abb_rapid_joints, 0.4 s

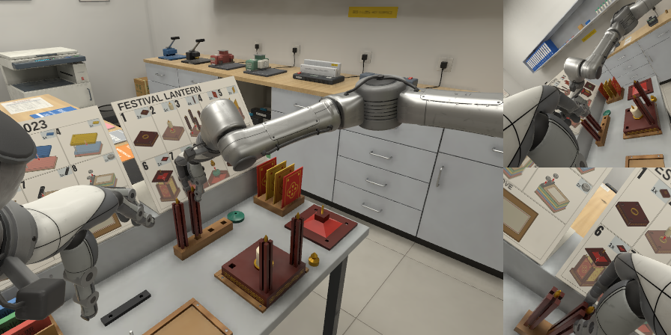R joints 86 22 -82 75 53 -70 79, 784 60 161, 0 0 -100, 100 0 0, 5, tips 16 34 134, 17 64 135, 7 47 76, -11 44 66. L joints 46 106 -39 120 146 -41 -48, 522 352 304, 17 -29 -94, -48 81 -34, 104, tips 9 10 133, 25 -112 135, 6 -113 135, -11 -113 131. Torso joints 701. Base. Camera 187 463 584, 63 -64 -45, -72 -69 -2
T_ROB_R: MoveAbsJ [85.7,21.8,-81.7,74.7,52.8,-69.6,79.0], vmax, fine, tool0;
T_ROB_R: g_MoveTo 5.4;
T_ROB_R: Set_thumb [15.8,33.9,133.9];
T_ROB_R: Set_index [17.1,63.9,135.2];
T_ROB_R: Set_middle [7.1,47.1,75.8];
T_ROB_R: Set_ring [-10.6,43.6,66.4];
T_ROB_L: MoveAbsJ [45.8,106.5,-39.3,119.6,146.0,-40.6,-48.1], vmax, fine, tool0;
T_ROB_L: g_MoveTo 103.7;
T_ROB_L: Set_thumb [8.8,10.0,133.1];
T_ROB_L: Set_index [24.9,-112.4,134.9];
T_ROB_L: Set_middle [6.5,-112.7,135.3];
T_ROB_L: Set_ring [-11.4,-113.2,131.3];
Set_torso [701.3];
Set_base [0.0,0.0,0.0];

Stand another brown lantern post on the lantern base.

T_ROB_R: MoveAbsJ [88.1,26.5,-80.1,88.4,53.8,-77.3,85.4], vmax, fine, tool0;
T_ROB_R: g_MoveTo 0.0;
T_ROB_R: Set_thumb [16.2,43.3,131.0];
T_ROB_R: Set_index [18.5,54.2,131.9];
T_ROB_R: Set_middle [7.2,47.1,71.8];
T_ROB_R: Set_ring [-10.6,44.8,61.5];
T_ROB_L: MoveAbsJ [46.1,106.5,-39.9,119.7,146.0,-40.3,-48.3], vmax, fine, tool0;
T_ROB_L: Set_thumb [8.8,9.9,133.1];
T_ROB_L: Set_middle [6.5,-112.6,135.3];
T_ROB_L: Set_ring [-11.4,-113.1,131.3];
Set_torso [703.7];
Set_base [-0.1,0.0,0.0];
